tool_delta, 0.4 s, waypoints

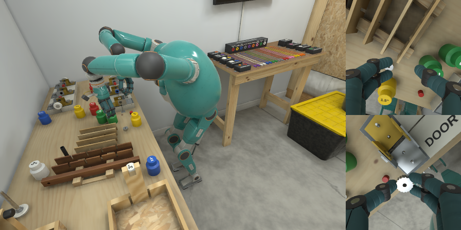R -299 470 930, -1 100 -1, 34 1 94, 17, tips 0 -17 145, 12 16 146, -12 17 147. L -348 466 715, 0 100 0, -68 0 73, 34, tips 0 26 146, 12 -25 146, -12 -25 146. Base. Camera 1443, -4 57 82, 100 7 0

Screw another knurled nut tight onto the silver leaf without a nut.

R520519520500500560485t500509497i500493497m500490497 L499500500500500500501t500500500i500499500m500499500 B500500500
